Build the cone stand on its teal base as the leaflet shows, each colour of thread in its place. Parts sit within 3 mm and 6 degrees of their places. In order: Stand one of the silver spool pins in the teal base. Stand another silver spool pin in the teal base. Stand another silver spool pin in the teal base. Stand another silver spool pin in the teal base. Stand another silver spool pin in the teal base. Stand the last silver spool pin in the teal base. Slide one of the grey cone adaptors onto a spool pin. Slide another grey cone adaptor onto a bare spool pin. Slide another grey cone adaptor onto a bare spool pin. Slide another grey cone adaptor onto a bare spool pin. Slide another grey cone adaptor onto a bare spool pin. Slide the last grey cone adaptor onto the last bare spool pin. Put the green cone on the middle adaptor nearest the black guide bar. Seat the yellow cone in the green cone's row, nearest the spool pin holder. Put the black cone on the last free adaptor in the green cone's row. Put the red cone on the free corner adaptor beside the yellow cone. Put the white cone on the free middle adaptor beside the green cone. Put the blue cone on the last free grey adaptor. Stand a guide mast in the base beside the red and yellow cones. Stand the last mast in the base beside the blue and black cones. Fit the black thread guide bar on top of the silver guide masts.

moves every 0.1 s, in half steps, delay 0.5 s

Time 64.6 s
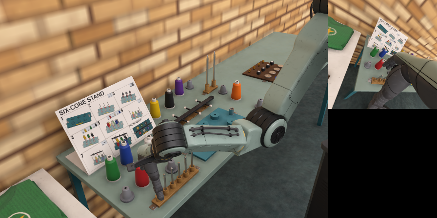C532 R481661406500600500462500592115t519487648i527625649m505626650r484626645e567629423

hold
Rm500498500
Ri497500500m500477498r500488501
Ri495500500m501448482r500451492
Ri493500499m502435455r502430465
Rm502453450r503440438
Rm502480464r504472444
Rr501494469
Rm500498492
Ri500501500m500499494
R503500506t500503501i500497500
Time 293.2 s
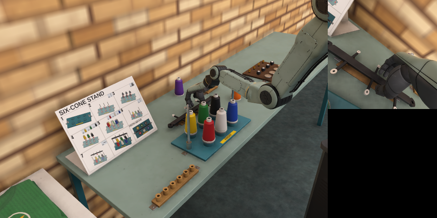C532 R529706584498600502427497568036t520529648i531583650m508584649r487549579e598641491

Rt500505500i500495500m500495500
Ri500495500m500495500
Rt500505500i500495500m500495500
Rt500504500i500495500m500495500
Rt500504500i500495500m500495500
Rt499504500i500495500m500495500
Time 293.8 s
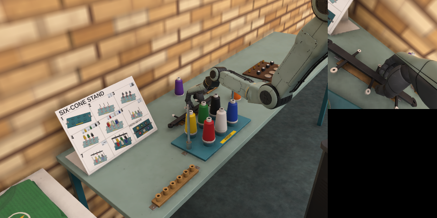C532 R529707584498600502427497568035t520529649i531583650m508583650r487548580e598641491

Rt500505499i500497499m500498499
Rt501518494i499492497m499492496r500500497
Rt503531488i498486494m499487493r500500496
Rt504534486i497484494m499485493
Ri497483494m499484493r500500497
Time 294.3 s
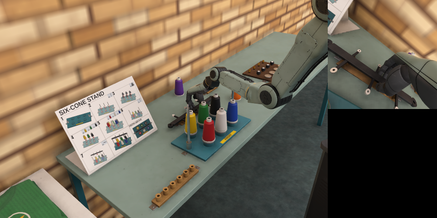C532 R529707584498600502427497568021t520535649i531575650m508575650r487549580e598641492

Rr500500497
Rr500500497
Rr500500497
Rr500497497
hold
Rr500497499
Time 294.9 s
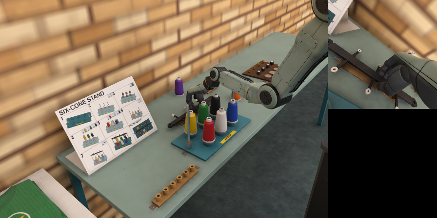C532 R529707584498600502427497568017t520538648i530574650m508574649r487549576e598641492

hold
hold
hold
hold
hold
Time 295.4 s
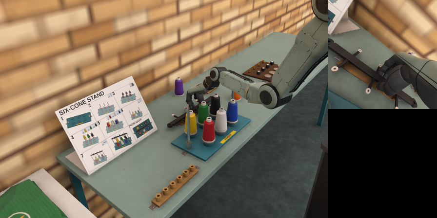C532 R529707584498600502427497568017t520538648i530575650m507574649r487546571e598641492

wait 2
R500490500
R500478500
R501462499
R503446494
R507430484
R511418474
R518412462497500500500
R522410452
